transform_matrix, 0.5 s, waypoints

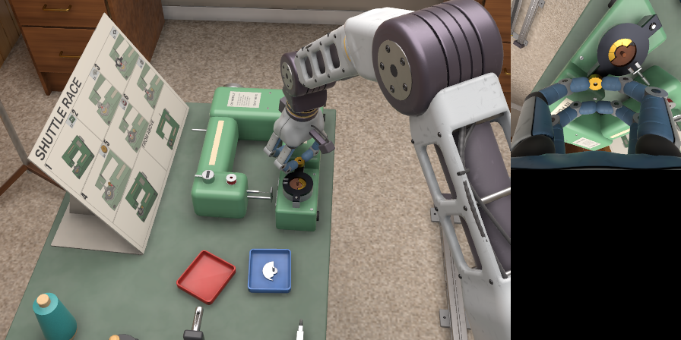R 616 -556 91, 11 -11 -99, 71 70 0, 14, tips 18 -15 130, 18 15 130, -18 7 126, -18 -6 126. Base. Camera 550 275 999, 11 -65 -75, -99 -12 -4
matrix: -0.696 0.710 0.108 0.616 0.701 0.704 -0.110 -0.556 -0.154 -0.001 -0.988 0.091; gripper: 0.014; thumb: 0.018 -0.015 0.130; index: 0.018 0.015 0.130; middle: -0.018 0.007 0.126; ring: -0.018 -0.006 0.126
base: 0.000 0.000 0.000

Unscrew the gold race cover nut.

matrix: -0.984 -0.095 0.153 0.622 -0.095 0.995 0.008 -0.541 -0.153 -0.007 -0.988 0.090; gripper: 0.000; thumb: 0.018 -0.008 0.127; index: 0.018 0.004 0.125; middle: -0.018 0.004 0.125; ring: -0.018 -0.004 0.125
